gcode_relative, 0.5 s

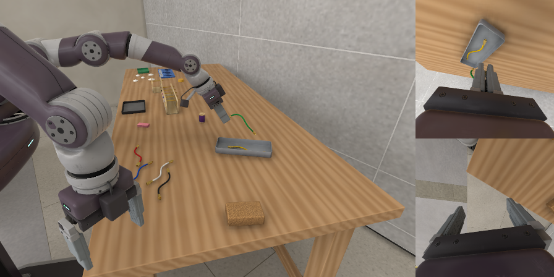R 440 -310 128, 0 0 -100, 71 70 0, 94. L 745 148 122, 51 -3 -86, -3 100 -5, 8. Camera 555 -620 480, 14 86 -49, 99 -17 -1

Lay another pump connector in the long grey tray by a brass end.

T2 G91 G1 X23.5 Y-8.1 Z-56.2 A-0.7 B-2.4 C0.5 S6.4
